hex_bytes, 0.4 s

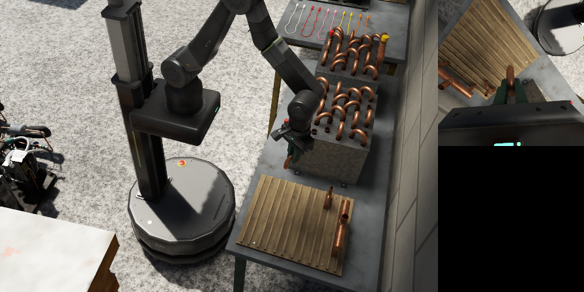R 247 1040 916, -1 100 0, -55 0 84, 14. Base. Camera 1254, 0 73 68, 100 0 0

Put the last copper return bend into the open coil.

3C194E6107FC804B54FFF800800800
